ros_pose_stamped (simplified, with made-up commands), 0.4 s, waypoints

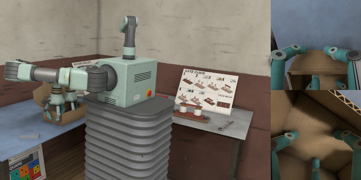R 460 -5 17, 0 1 -100, -9 100 1, 84, tips 0 -50 147, 43 25 146, -43 25 147. L 415 142 40, 1 7 -100, 82 57 5, 44, tips 0 28 145, 25 -15 145, -28 -17 146. Base. Camera -713 1006 590, 54 -80 -25, -82 -57 6
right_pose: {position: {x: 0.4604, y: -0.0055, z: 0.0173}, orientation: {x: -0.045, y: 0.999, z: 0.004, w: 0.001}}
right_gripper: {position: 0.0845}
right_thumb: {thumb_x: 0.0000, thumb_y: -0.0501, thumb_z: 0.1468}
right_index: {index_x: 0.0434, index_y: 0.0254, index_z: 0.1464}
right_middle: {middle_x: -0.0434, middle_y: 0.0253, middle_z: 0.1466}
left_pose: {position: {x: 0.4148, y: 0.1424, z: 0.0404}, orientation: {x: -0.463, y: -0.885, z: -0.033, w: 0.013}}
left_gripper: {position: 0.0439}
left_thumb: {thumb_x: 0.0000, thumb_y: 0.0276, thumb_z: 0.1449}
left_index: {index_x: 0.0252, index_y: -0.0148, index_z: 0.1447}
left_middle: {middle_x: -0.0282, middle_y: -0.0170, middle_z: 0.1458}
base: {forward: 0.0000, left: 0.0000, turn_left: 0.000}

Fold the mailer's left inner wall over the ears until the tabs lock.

right_pose: {position: {x: 0.4592, y: -0.0061, z: -0.0019}, orientation: {x: -0.041, y: 0.999, z: -0.002, w: 0.000}}
right_gripper: {position: 0.0886}
right_thumb: {thumb_x: 0.0000, thumb_y: -0.0513, thumb_z: 0.1474}
right_index: {index_x: 0.0393, index_y: 0.0333, index_z: 0.1477}
right_middle: {middle_x: -0.0445, middle_y: 0.0300, middle_z: 0.1479}
left_pose: {position: {x: 0.4166, y: 0.1402, z: 0.0408}, orientation: {x: -0.463, y: -0.886, z: -0.030, w: 0.016}}
left_gripper: {position: 0.0233}
left_thumb: {thumb_x: 0.0000, thumb_y: 0.0243, thumb_z: 0.1448}
left_index: {index_x: 0.0222, index_y: -0.0132, index_z: 0.1446}
left_middle: {middle_x: -0.0212, middle_y: -0.0120, middle_z: 0.1448}
base: {forward: -0.0001, left: 0.0000, turn_left: 0.000}
